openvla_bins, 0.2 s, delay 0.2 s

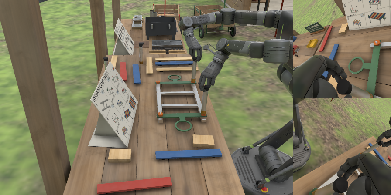R 302 -243 1823, 2 87 50, 43 44 -78, 33, tips 15 23 124, 24 70 125, 6 70 125, -10 40 66, -22 39 59. L 303 -51 1495, 0 86 51, 73 -35 59, 33, tips 15 -23 124, 23 -71 125, 6 -71 125, -10 -41 66, -21 -39 60. Base. Camera 1717, -1 -86 -51

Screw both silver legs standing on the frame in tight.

129 128 128 127 126 127 86 128 128 128 128 128 128 128 128 128 128 128 128 128 128 128 129 128 128 128 128 128 88 128 128 128 128 128 128 128 128 128 128 128 128 128 128 128 128 128 128
